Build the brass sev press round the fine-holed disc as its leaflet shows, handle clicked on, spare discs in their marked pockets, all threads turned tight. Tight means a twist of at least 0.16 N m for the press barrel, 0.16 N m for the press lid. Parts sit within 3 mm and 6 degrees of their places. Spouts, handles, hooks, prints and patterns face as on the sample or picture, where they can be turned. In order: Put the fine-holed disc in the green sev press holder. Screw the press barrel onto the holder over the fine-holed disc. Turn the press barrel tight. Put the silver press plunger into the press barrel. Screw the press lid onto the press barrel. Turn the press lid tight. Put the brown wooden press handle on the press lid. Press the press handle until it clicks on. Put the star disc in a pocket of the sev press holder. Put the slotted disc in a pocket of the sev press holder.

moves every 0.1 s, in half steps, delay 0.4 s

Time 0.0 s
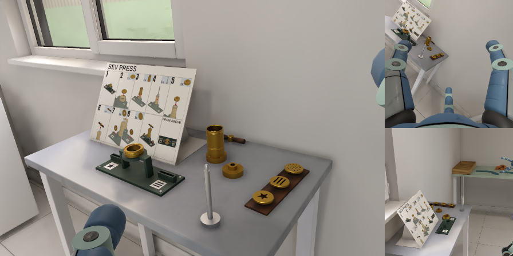C523 R505526275520506598598499480142t500418647i571541647m429541647e450461261

hold
B504501500
B515504500
B529507500
B542510500
B551512500
B556514500
B557514500
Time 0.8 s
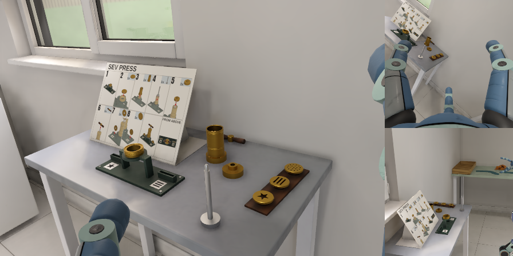C523 R505526278520506598598499480142t500418647i571541647m429541647e451461264

B553513500
B546511500
B535508500
B521505500
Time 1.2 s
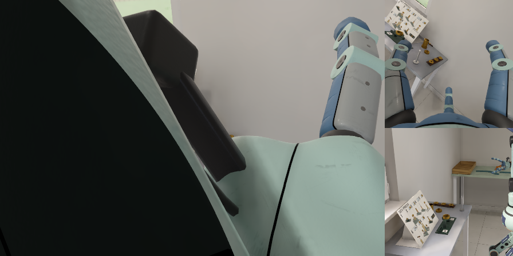C523 R512526301520506598598499480142t500418647i571541647m429541647e457461284

hold
hold
hold
hold
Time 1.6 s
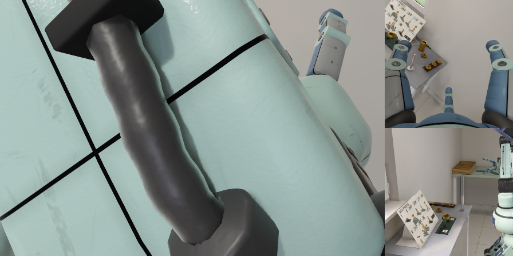C523 R517526320520506598598499480142t500418647i571541647m429541647e462461304

hold
hold
hold
hold
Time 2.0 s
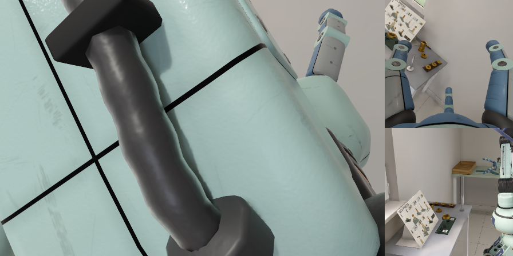C523 R516526319520506598598499480142t500418647i571541647m429541647e462461306

hold
R505506510490492497500t500508500i493496500m507496500
R510512521479484494500t500512500i490494500m510494500
R520522540463472488500t500511500i490495500m510495500
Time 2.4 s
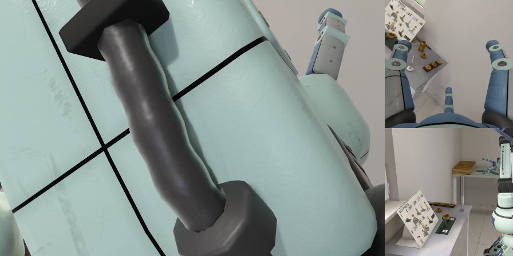C523 R517526320520506598598499480142t500418647i571541647m429541647e462461306

R526530556450460483500t500508499i491495499m509495499
R531538569439448476500t500506500i491495500m509495500
R536542577437442470500t500505500i491494500m509494500
R536544581438438466500t500506500i490494500m510494500
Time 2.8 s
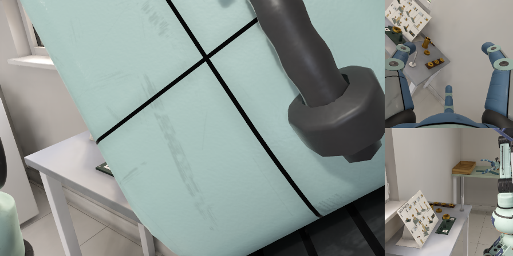C523 R518528323512516598599494489129t500428647i563536647m437536647e463461308

R535544583442436466500t500507500i490494500m510494500
R535544583448438465500t500508500i490494500m510494500
R535546583454436464500t500508500i490494500m510494500
R532546581458436464500t500508500i491495500m509495500
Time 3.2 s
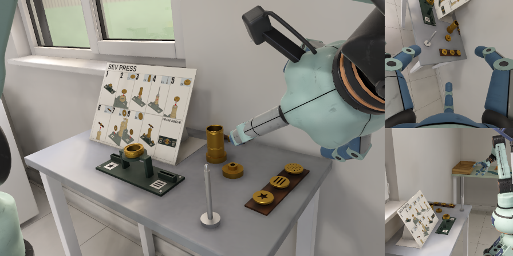C523 R524538338483558580592480535107t500435647i552530647m448530647e466460321

R531548583460434464500t500508500i496498500m504498500
R529548584464434463500t500509500i497498500m503498500
R529548584468434465500i499500500m501500500
R530548579472434467500t500503500i493496499m507496499
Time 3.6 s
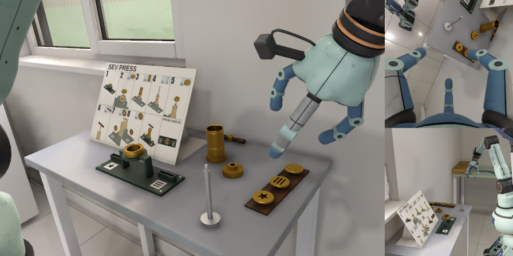C523 R531549355472587540557481580082t500445647i540523647m460523647e468461337

R530550579473432469500t500504500i499500500m501500500
R528550580475432470500t500505499i495497499m505497499
R526552580477432472500t500504500i502501500m498501500
R526554578479434472500
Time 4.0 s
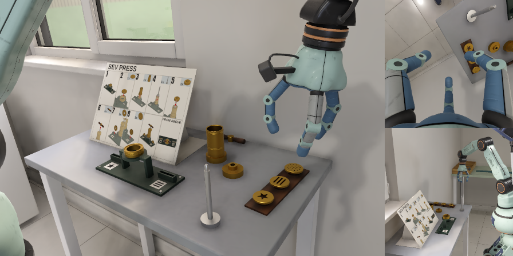C523 R538560372486599504507497600071t500455647i537521647m463521647e468463351

R528552576481434474500
R528552574481434476500
R528554574484434478500
R528554576486434479500
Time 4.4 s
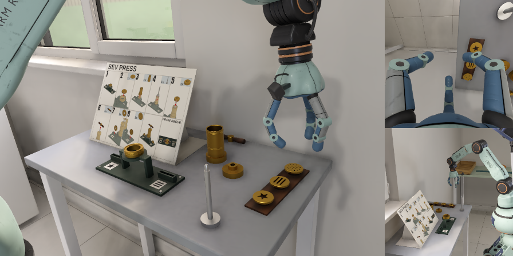C523 R545571389510598485458518589063t500459646i533519646m467519646e469468363

R530554573486434479500
R529556571486434479500
R529554567488438481500
R526548560490444485500
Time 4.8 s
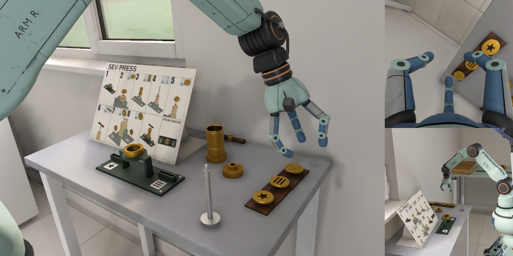C523 R552582405535592484426538555065t500459647i535520646m465520646e470474374

R523542552493452489500
R520532536497466492500
R514520519499480494500
R509508505500490496500
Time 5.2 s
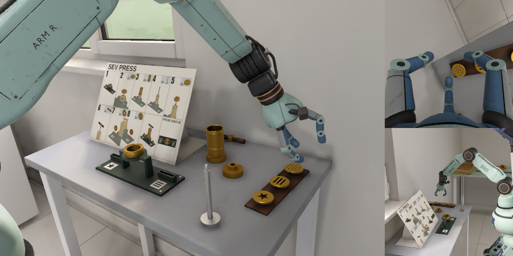C523 R559593422552585497416552511065t500459647i535520646m465520646e472482382

hold
hold
hold
hold
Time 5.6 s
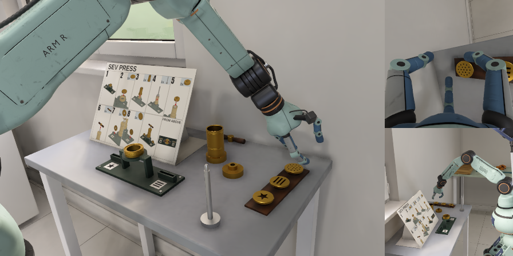C523 R562598430557582507419557490065t500459647i535520646m465520646e475488385

hold
hold
R502500498
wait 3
R492514505
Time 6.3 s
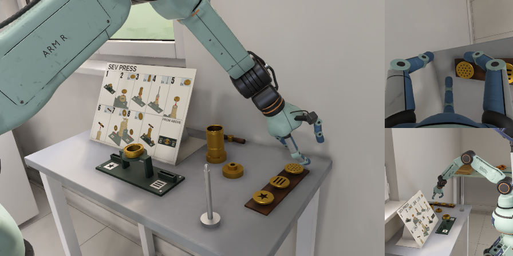C523 R562599430557582508419557489065t500459647i535520646m465520646e476489385

R487530509
R483542512500498500500
R483546512
R487540509
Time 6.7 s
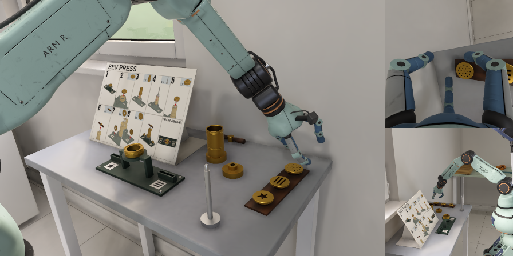C523 R563599430557582508419557490065t500459647i535520646m465520646e476489385

R494530505
R498516500
hold
hold
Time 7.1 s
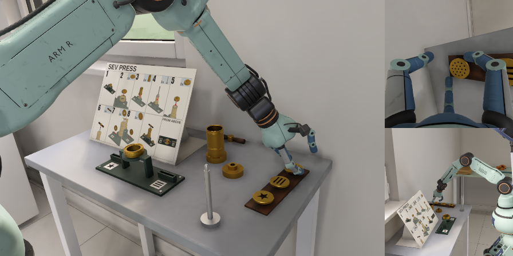C523 R559608432557582508419557489065t500459647i535520646m465520646e476493388

hold
hold
Ri496498502m504498502
hold
Ri496498501m504498501
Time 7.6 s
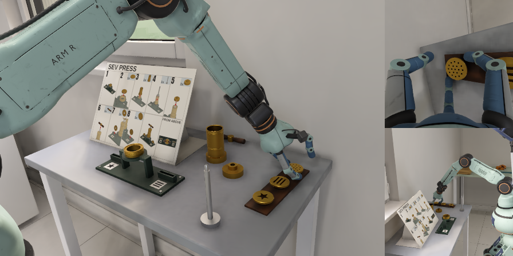C523 R559611432557582508419557489065t500459647i535520646m465520646e477495389

Ri494496500m506496500
Ri494496499m506496499
Ri493496499m507496499
Ri492497499m508497499
hold
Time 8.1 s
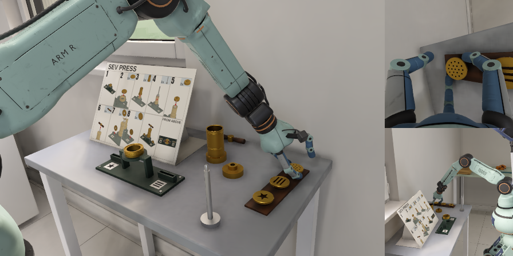C523 R559611432557582508419557489060t500459647i532518648m468519648e477495389

hold
hold
Ri493499498
hold
R500500502
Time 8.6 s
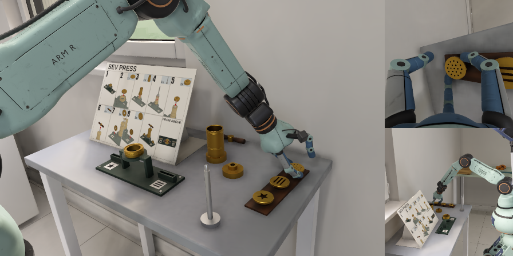C523 R559611432557582508419557489057t500459647i530516649m470516649e477495389

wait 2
R500498500
hold
R500496500
R496484500
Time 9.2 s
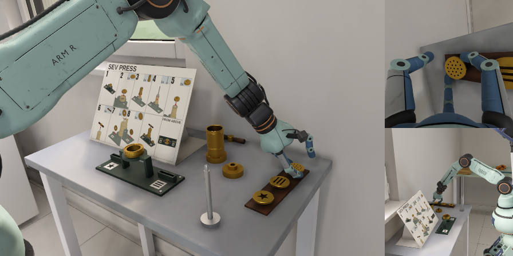C523 R559611432557582508419557489057t500459647i530516648m470516649e477495389

R488468501500498500500
R462456504498494500500
R433454509498490502500
R405460514500486502500
R389470517500484502500
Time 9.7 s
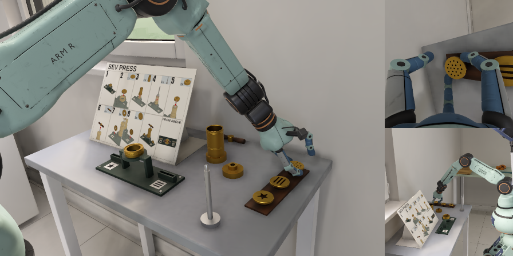C523 R558608433557582508419557489057t500459647i530516648m470516649e477494389

R381476516498484502500
R383476516498484504500
R383476516500482504500
R383476516500482502500
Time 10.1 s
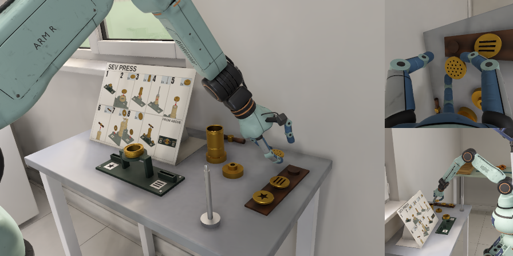C523 R542599435556582513420557482057t500459647i530516648m470516649e468483387

R381476516500482502500
R383478516498484502500
R383478516498484500500
R383480518500482500500
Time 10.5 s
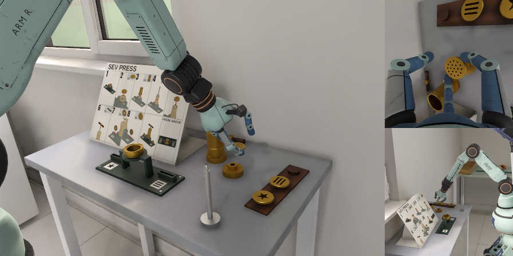C523 R517593439552583520422556472057t500459647i530516648m470516649e455472385

R385482518502482500500
R385486516500484502500
R383488518500484502500
R387492518502484500500
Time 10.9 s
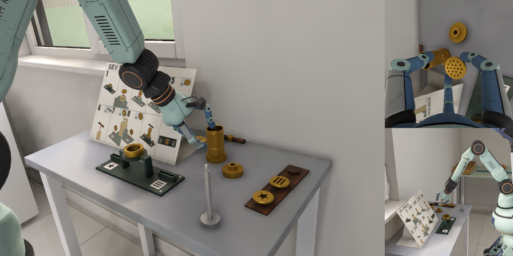C523 R492588443550583525427556462057t500459647i530516648m470516649e442464382

R395496515502484500500
R407496514500486500500
R431498511500490500500
R456500506500492500500
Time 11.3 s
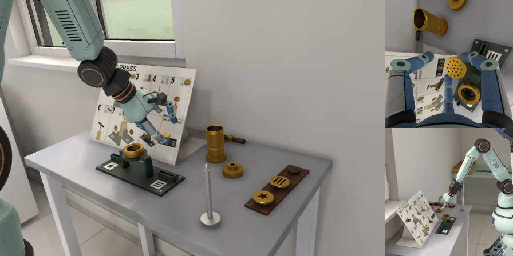C523 R467585447547582532432557453057t500459647i530516648m470516649e432460380

R480500504
hold
R500500500
hold
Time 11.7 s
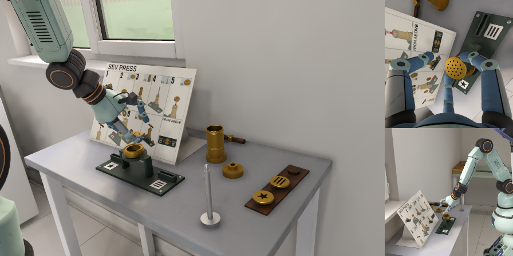C523 R449584450544582537437558448057t500459647i530516648m470516649e424459380

R500502500
R504514496
R507528491500498498500
R505530493
R502526496
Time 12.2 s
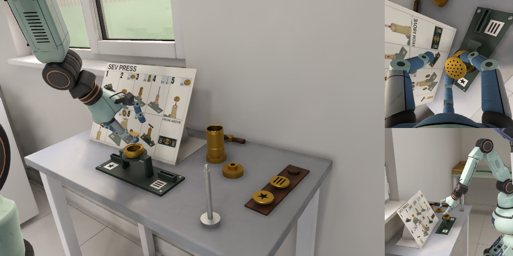C523 R447584450544582537438558447057t500459647i530516648m470516649e424459380

R500514498
hold
Ri494501499
hold
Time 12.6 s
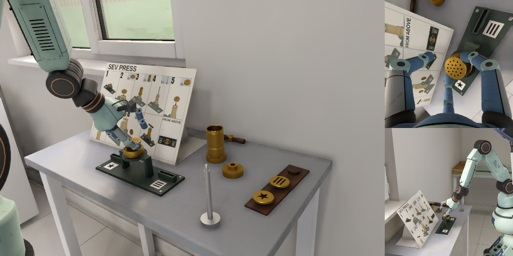C523 R448589449544581538439558446057t500459647i530516648m470516649e424461383

Ri506503500m494503500
hold
Ri506504500m494504500
Ri505504500m496503499
Ri502503500m499502499
Ri500502499
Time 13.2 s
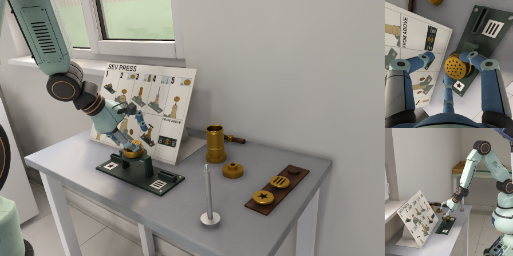C523 R448591449544581538439558446057t500459647i530514648m469516649e424462385

Ri499502499m501501499
hold
hold
hold
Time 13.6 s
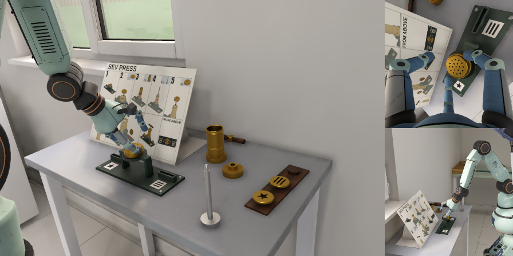C523 R448591449544581538439558446067t500459647i537519648m463520648e424462385

R504484498504502498500t500499500i501500500
R510468497506504497500
R533460491504516496500
R561460484499530494500
R586464477494544497500
R602468474490554499500
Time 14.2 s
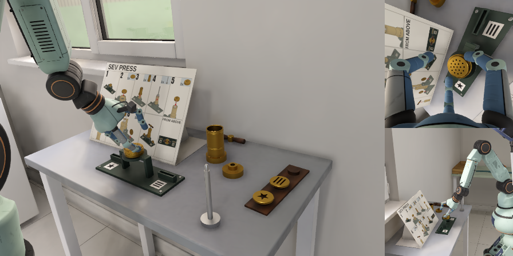C523 R449588448545580539439560448067t500459647i536521647m464521647e424461384

R610472477488562505500
R613476486489566513500
R615484506492568525500
R613496527498566536500
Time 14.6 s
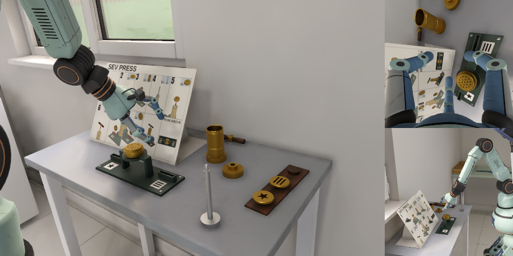C523 R464580444555580524429560464067t500458647i536521647m464521647e426458379

R600512550507556548500
R583524568515544551500
R564528574521528546500
R545528570522516538500
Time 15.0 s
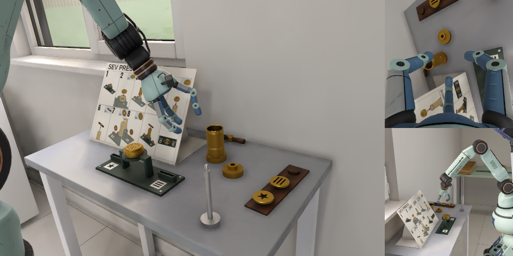C523 R488576442547588492412547500067t500458647i536521647m464521647e435462383

R527522551517508526500
R515514533512504517500
R508506517509502507500
hold
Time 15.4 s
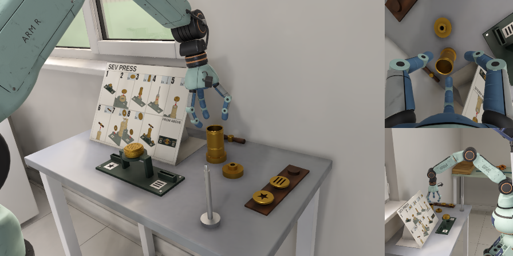C523 R503582456511599493405512529067t500458647i536521647m464521647e453478393

hold
hold
R498514500
R496530498498500500500
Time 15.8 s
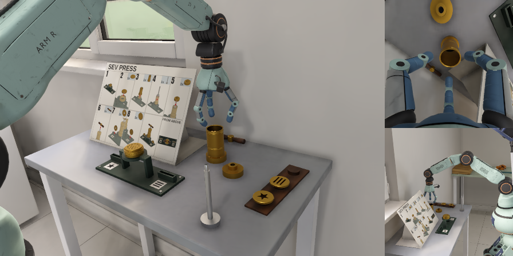C523 R506584462500600500406500533067t500458647i536521647m464521647e461486396

R494542499
R496544500
R498538500
R500530498
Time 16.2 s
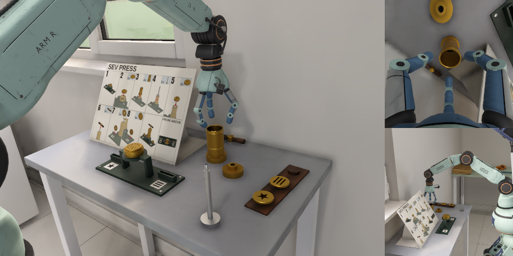C523 R506586462500600501406500533067t500458647i536521647m464521647e461487396

R500518500
hold
hold
hold
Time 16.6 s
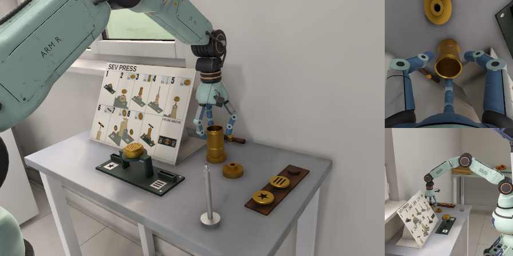C523 R505595462500600500406500533067t500458647i536521647m464521647e462490398

Rt500512500i489494500m511494500
hold
Rt500512500i489494500m511493500
Ri495498500m502499499
Rt500508497i491495496m511493495
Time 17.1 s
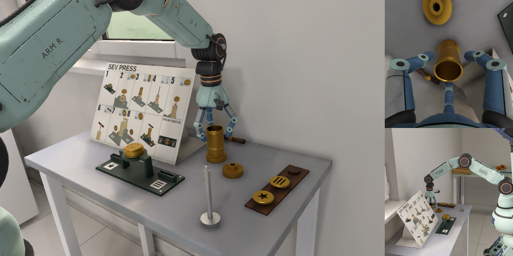C523 R505596462500600500406500533067t500459647i536520647m464521647e462491399

Rt500516493i481489491m522487489
Rt500522490i474485486m529483485
Ri475486487m527483486
R500488498
R500472496500498500500
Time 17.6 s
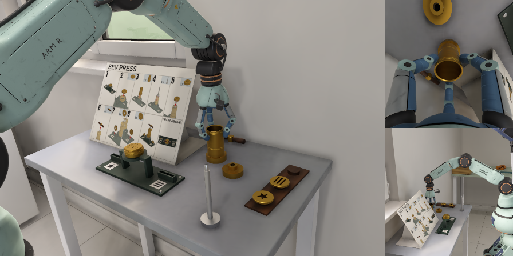C523 R505596462500600500406500533048t500469647i527516647m472517647e462491399

R496450484500490498500
R488430461500476498500
R472420445500460500500
R450420439500444500500
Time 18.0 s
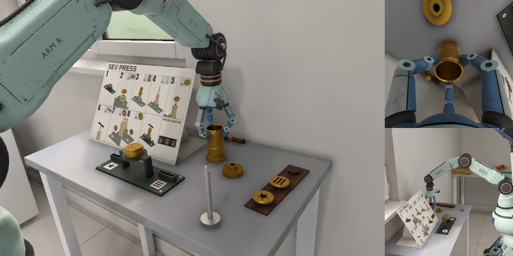C523 R505595462500600500405500533045t500470646i526515646m473516646e462491399

R424428449498436500500
R402436470498432500500
R390444487498430500500
R385450496498430500500
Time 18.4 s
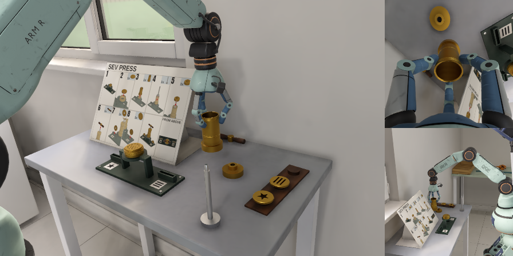C523 R501581453501600500401501511045t500470646i526515646m473516646e457479391

R381464498496430500500
R379482500498428500500
R388500501498430500500
R404514502498438500500
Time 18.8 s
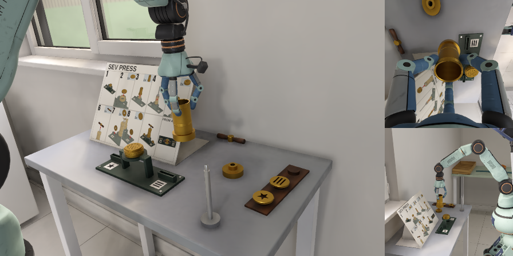C523 R480568447501600500408501461045t500470646i526515646m473516646e445464380

R428518501498454502500
R452516501500470502500
R476508500500484502500
R490502501
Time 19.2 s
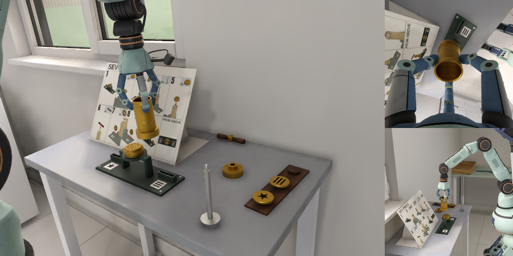C523 R456565447502600499440501420045t500470646i526515646m473516646e434458375

R498498500
hold
hold
R502508498
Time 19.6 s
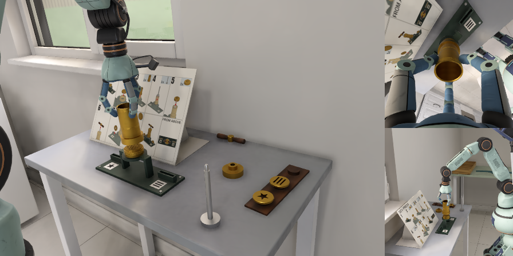C523 R447568447501600499457500410045t500470646i526515646m473516646e431457376

R502520498
R500524498
R500520500
R500518498
R500514500
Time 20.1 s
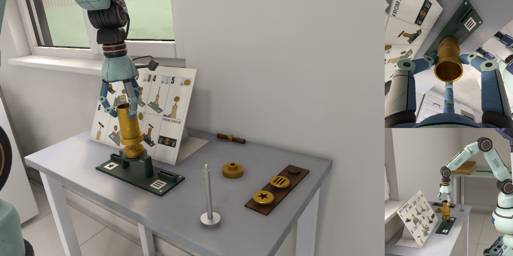C523 R447569447501600499457500410045t500470646i526515646m473516646e431458376

R500506500
R500500498500504502500
R500500498500524500500
R500500500500550500500
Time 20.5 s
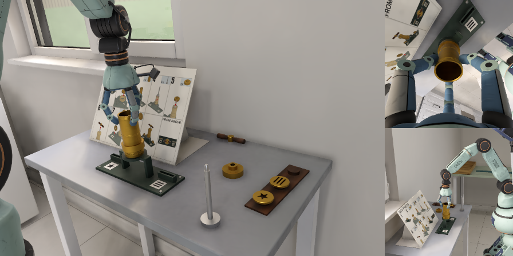C523 R447574447501600499457500410045t500470646i526515646m473516646e432459379

R498500500500576500500
R498500498500594500500
R500500500500600500500
R500500500502604500500
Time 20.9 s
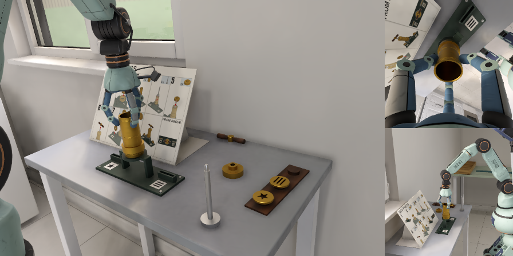C523 R447575447500600500450500413045t500469646i526515646m473516646e432459379

R500500500502604500500m525482486
R500500500500604502500
R500500500500602502500
R500500500500604500500
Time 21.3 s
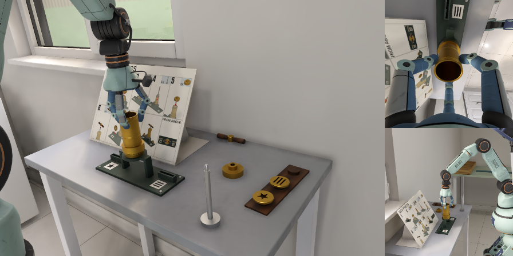C523 R447575447500600499408500461045t500469646i526515646m473516646e432459379

R500500500500604500500
R500500500502604500500
R500500500502602500500
R500500500500602502500
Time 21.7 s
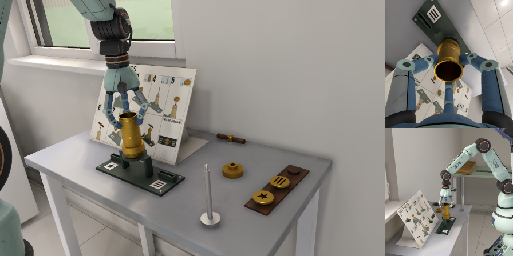C523 R447575447500600499407500536045t500470646i526515646m473516646e432459379

R502500500500604502500
R502500498502604500500
R500500498502602500500
R500500498500602500500
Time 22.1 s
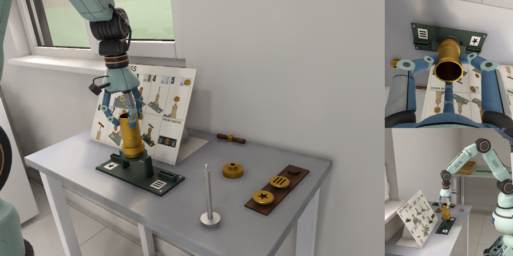C523 R447575447501600500458501591045t500470646i526515646m473516646e432459379

R502500498500604502500
R502500498502604500500
R500500498502602500500
R500500498500602500500
